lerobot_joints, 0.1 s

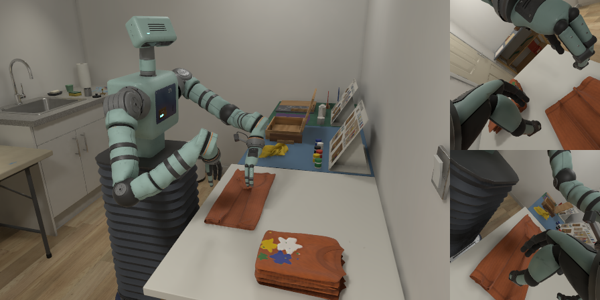R joints 18 39 -3 121 123 -124 -2, 352 -215 168, 0 0 -100, 3 100 0, 39, tips 13 14 104, 18 65 105, 3 65 105. L joints 70 -1 -45 59 87 -80 -5, 475 -181 166, 0 0 -100, -9 100 0, 40, tips 13 -13 104, 18 -65 105, 4 -66 105. Torso joints 306. Base. Camera 707 -1239 690, -27 90 -35, 96 28 -3
{"right_j1.pos": 17.9, "right_j2.pos": 38.6, "right_j3.pos": -3.3, "right_j4.pos": 120.8, "right_j5.pos": 123.2, "right_j6.pos": -124.4, "right_j7.pos": -1.9, "right_grip.pos": 49, "right_thumb_x.pos": 12.7, "right_thumb_y.pos": 13.6, "right_thumb_z.pos": 104.3, "right_index_x.pos": 18.0, "right_index_y.pos": 65.2, "right_index_z.pos": 105.0, "right_middle_x.pos": 3.2, "right_middle_y.pos": 65.5, "right_middle_z.pos": 105.4, "left_j1.pos": 69.7, "left_j2.pos": -1.1, "left_j3.pos": -45.4, "left_j4.pos": 58.5, "left_j5.pos": 87.0, "left_j6.pos": -79.6, "left_j7.pos": -4.9, "left_grip.pos": 49, "left_thumb_x.pos": 12.6, "left_thumb_y.pos": -13.4, "left_thumb_z.pos": 104.4, "left_index_x.pos": 17.7, "left_index_y.pos": -65.4, "left_index_z.pos": 105.5, "left_middle_x.pos": 3.5, "left_middle_y.pos": -65.7, "left_middle_z.pos": 105.3, "t1.pos": 306.2, "forward.pos": 0.0, "left.pos": 0.0, "turn_left.pos": 0.0}

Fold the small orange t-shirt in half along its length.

{"right_j1.pos": 17.9, "right_j2.pos": 39.4, "right_j3.pos": -3.8, "right_j4.pos": 120.9, "right_j5.pos": 122.8, "right_j6.pos": -122.9, "right_j7.pos": -2.6, "right_grip.pos": 48, "right_thumb_x.pos": 12.8, "right_thumb_y.pos": 13.3, "right_thumb_z.pos": 104.3, "right_index_x.pos": 18.0, "right_index_y.pos": 65.3, "right_index_z.pos": 105.0, "right_middle_x.pos": 3.3, "right_middle_y.pos": 65.4, "right_middle_z.pos": 105.0, "left_j1.pos": 69.7, "left_j2.pos": -1.0, "left_j3.pos": -45.4, "left_j4.pos": 58.7, "left_j5.pos": 87.0, "left_j6.pos": -79.6, "left_j7.pos": -4.9, "left_grip.pos": 49, "left_thumb_x.pos": 12.7, "left_thumb_y.pos": -13.2, "left_thumb_z.pos": 104.4, "left_index_x.pos": 17.6, "left_index_y.pos": -65.5, "left_index_z.pos": 105.5, "left_middle_x.pos": 3.5, "left_middle_y.pos": -65.7, "left_middle_z.pos": 105.2, "t1.pos": 305.0, "forward.pos": 0.0, "left.pos": 0.0, "turn_left.pos": 0.0}
